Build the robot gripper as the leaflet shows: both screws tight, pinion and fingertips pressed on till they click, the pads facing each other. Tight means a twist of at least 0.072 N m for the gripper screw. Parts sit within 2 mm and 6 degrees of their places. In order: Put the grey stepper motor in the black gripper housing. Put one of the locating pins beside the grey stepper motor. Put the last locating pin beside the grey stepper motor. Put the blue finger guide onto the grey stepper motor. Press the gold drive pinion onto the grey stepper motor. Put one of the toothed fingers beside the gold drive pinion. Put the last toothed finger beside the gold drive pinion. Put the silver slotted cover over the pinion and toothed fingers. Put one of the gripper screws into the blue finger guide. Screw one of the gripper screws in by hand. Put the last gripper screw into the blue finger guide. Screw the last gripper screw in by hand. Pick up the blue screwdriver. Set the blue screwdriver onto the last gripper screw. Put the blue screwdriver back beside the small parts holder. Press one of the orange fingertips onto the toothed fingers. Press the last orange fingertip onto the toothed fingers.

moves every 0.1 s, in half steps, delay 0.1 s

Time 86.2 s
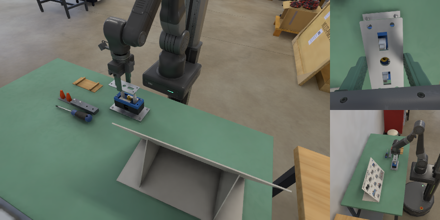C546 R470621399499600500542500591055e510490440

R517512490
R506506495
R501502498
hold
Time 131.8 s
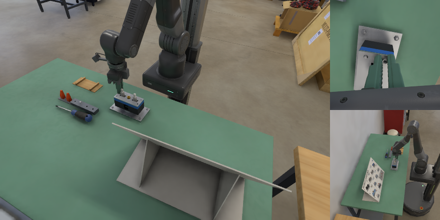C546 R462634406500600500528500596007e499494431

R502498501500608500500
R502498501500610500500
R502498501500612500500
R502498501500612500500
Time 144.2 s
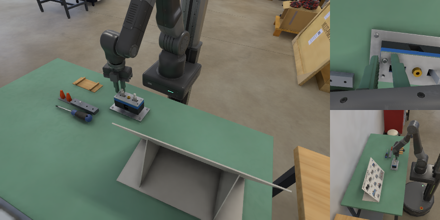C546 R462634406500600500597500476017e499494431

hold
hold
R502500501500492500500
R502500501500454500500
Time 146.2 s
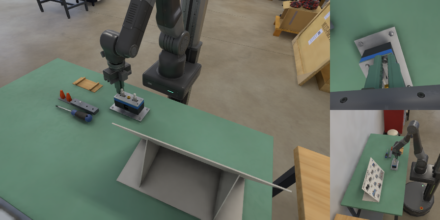C546 R461634406500600500578500563007e499494431

R502500501500612500500
R502500501500612500500
R502500501500604500510
R502500501498566499505
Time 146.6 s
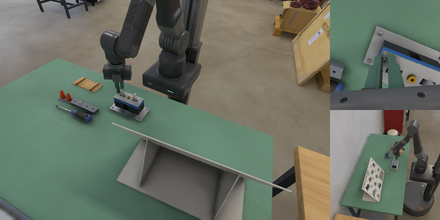C546 R462634406499600500599501486007e499494431

hold
hold
hold
R500498500
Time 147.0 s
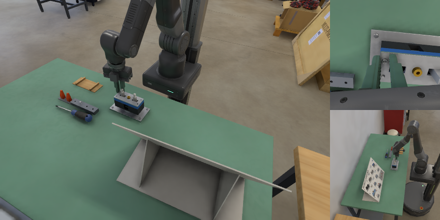C546 R462634406500600499597500476012e499494431

hold
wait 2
R502500501500454500500
R502500501502408501500
R500500500502390501500
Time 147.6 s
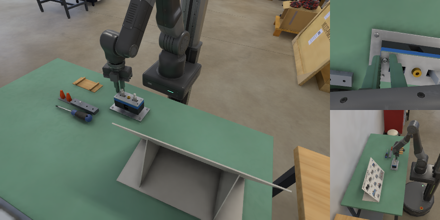C546 R462634406500600500600500499012e499494431

R500498500500388500500
R502498501500388500500
R502498501500388500500
R502500501500388500500
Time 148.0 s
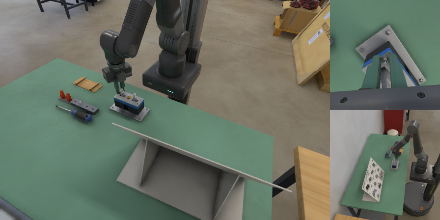C546 R462634406500600500568500573012e499494431

R500500500500396500487
R500500500499434502500
hold
hold
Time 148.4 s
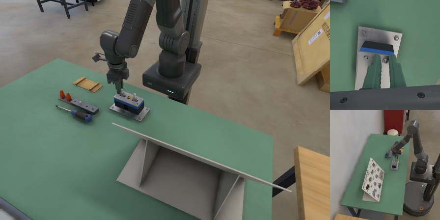C546 R461634406499600500514501599008e499494431

R502498501500508500500
R502498501500546500500
R502500501500588500500
R502500501500608500500
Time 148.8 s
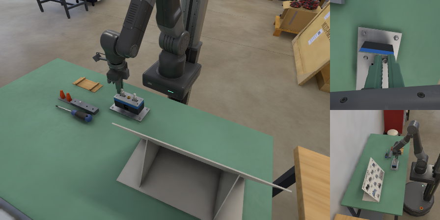C546 R461634406499600500537501593007e499494431

R502498501498612499500
R502500501498612499500
R502500501500612500500
R502500501500612500500
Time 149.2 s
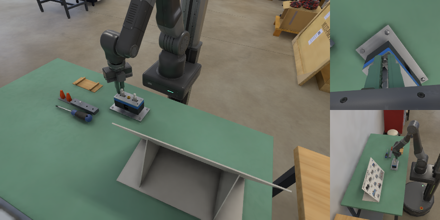C546 R462634406499600500594501535007e499494431

R502498501498604499510
R502498501498566499505
hold
hold
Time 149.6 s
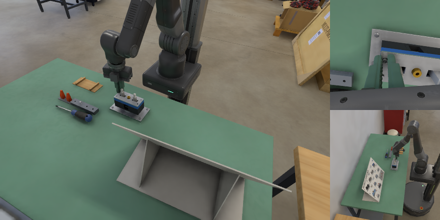C546 R462634406499600500597500476007e499494431

hold
hold
R500500500500492500500
R500500500500454500500
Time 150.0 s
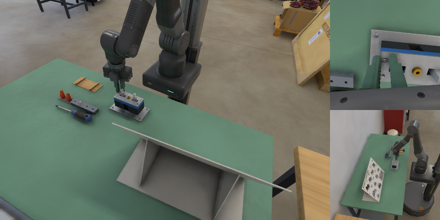C546 R462634406500600499597500477012e499494431

R500500500500412500500
R502500501500392500500
R502500501502388501500
R502498501502388501500
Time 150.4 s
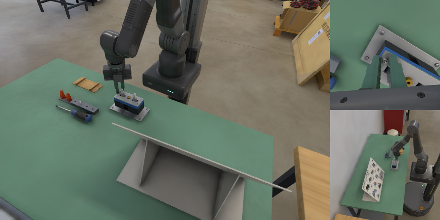C546 R462634406500600500592500539013e499494431

R500498500500388500500
R500498500500388500500
R502500501500396500487
R502500501500436500500
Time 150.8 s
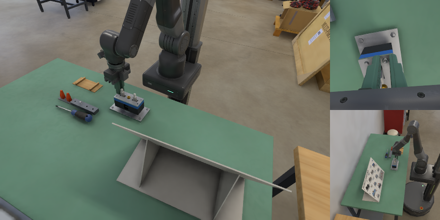C546 R461634406500600500532500595012e499494431

R499500502499478502500
R500498500499496502500
R500498500500508500500
R500498500500546500500
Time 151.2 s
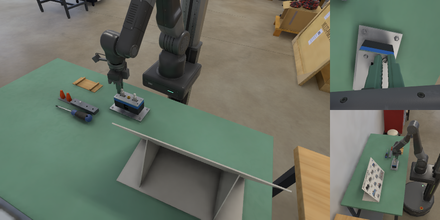C546 R462634406500600500514500599007e499494431

R500498500500588500500
R500498500500608500500
R502498501500612500500
R502498501500612500500
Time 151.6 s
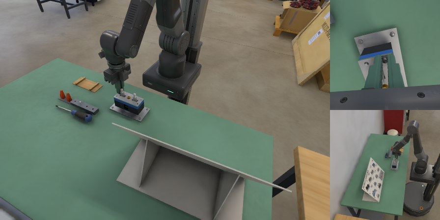C546 R462634406500600500571500570007e499494431

R502498501500612500500
R502498501500612500500
R502498501499604502510
R502498501499566502505
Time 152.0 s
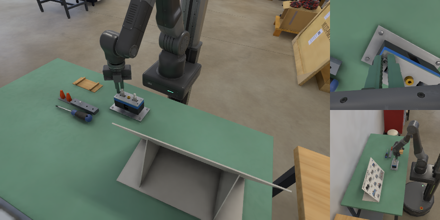C546 R462634406500600500600500495007e499494431

hold
hold
hold
hold
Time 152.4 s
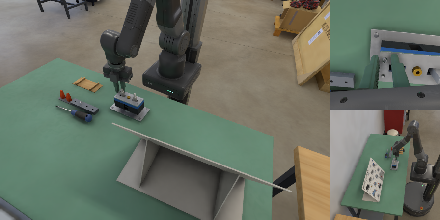C546 R462634406499600500597501476012e499494431

hold
hold
R499500502500454500500
R499500502500408500500
R502500501500390500500
